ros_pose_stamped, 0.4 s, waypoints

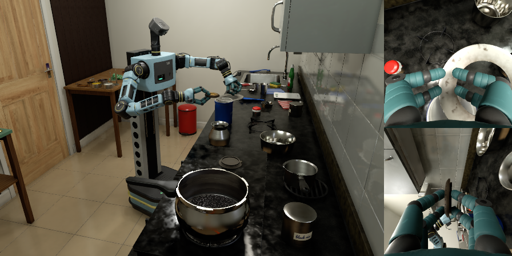R 593 -182 280, 70 71 0, 0 0 -100, 6, tips 18 -11 130, 19 12 129, -19 11 129, -19 -11 130. L 622 136 211, 56 1 -83, 1 -100 0, 9, tips 18 14 106, 19 -11 105, -19 -18 108, -19 19 109. Base. Camera 1443 -1507 735, -54 75 -38, 81 58 -1
right_pose: {position: {x: 0.5932, y: -0.1821, z: 0.2800}, orientation: {x: -0.654, y: 0.268, z: -0.270, w: 0.654}}
right_gripper: {position: 0.0064}
right_thumb: {thumb_x: 0.0184, thumb_y: -0.0109, thumb_z: 0.1299}
right_index: {index_x: 0.0186, index_y: 0.0117, index_z: 0.1290}
right_middle: {middle_x: -0.0186, middle_y: 0.0110, middle_z: 0.1292}
right_ring: {ring_x: -0.0186, ring_y: -0.0113, ring_z: 0.1304}
left_pose: {position: {x: 0.6221, y: 0.1360, z: 0.2112}, orientation: {x: -0.956, y: -0.007, z: -0.293, w: 0.003}}
left_gripper: {position: 0.0090}
left_thumb: {thumb_x: 0.0185, thumb_y: 0.0137, thumb_z: 0.1062}
left_index: {index_x: 0.0186, index_y: -0.0115, index_z: 0.1053}
left_middle: {middle_x: -0.0186, middle_y: -0.0182, middle_z: 0.1081}
left_ring: {ring_x: -0.0186, ring_y: 0.0189, ring_z: 0.1088}
base: {forward: 0.0000, left: 0.0000, turn_left: 0.000}

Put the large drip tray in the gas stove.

right_pose: {position: {x: 0.5928, y: -0.1813, z: 0.2807}, orientation: {x: -0.654, y: 0.267, z: -0.271, w: 0.654}}
right_gripper: {position: 0.0000}
right_thumb: {thumb_x: 0.0184, thumb_y: 0.0097, thumb_z: 0.1187}
right_index: {index_x: 0.0186, index_y: -0.0156, index_z: 0.1139}
right_middle: {middle_x: -0.0186, middle_y: -0.0211, middle_z: 0.1071}
right_ring: {ring_x: -0.0186, ring_y: 0.0231, ring_z: 0.1070}
left_pose: {position: {x: 0.6217, y: 0.1368, z: 0.2115}, orientation: {x: -0.956, y: -0.007, z: -0.293, w: 0.002}}
left_gripper: {position: 0.0087}
left_thumb: {thumb_x: 0.0185, thumb_y: 0.0136, thumb_z: 0.1061}
left_index: {index_x: 0.0186, index_y: -0.0112, index_z: 0.1048}
left_middle: {middle_x: -0.0186, middle_y: -0.0116, middle_z: 0.1043}
left_ring: {ring_x: -0.0186, ring_y: 0.0117, ring_z: 0.1045}
base: {forward: 0.0075, left: -0.0172, turn_left: 0.012}
